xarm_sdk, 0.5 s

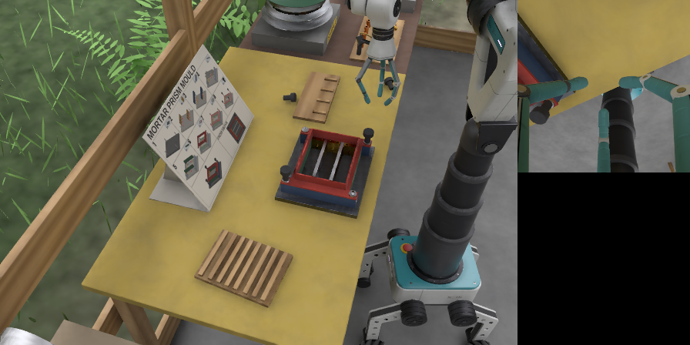R 250 -216 123, -4 16 -99, -97 -23 0, 48, tips 0 -31 199, 26 15 200, -26 15 200. Base. Camera 536 1020 1166, 5 -67 -74, -100 -3 -4
arm.set_servo_cartesian([249.6, -216.2, 123.0, 179.7, 9.6, -76.8])
arm.set_gripper_position(233)
arm.move_thumb(0.0, -30.8, 199.4)
arm.move_index(26.0, 15.0, 199.9)
arm.move_middle(-26.2, 15.2, 199.6)
base.move(0.0, 0.0, 0.0)

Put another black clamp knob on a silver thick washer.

arm.set_servo_cartesian([212.8, -332.3, 112.7, 192.8, 12.8, -29.4])
arm.set_gripper_position(234)
arm.move_thumb(0.0, -30.3, 200.1)
arm.move_index(26.3, 15.1, 200.0)
arm.move_middle(-26.4, 15.1, 199.6)
base.move(-0.1, 0.3, 0.0)
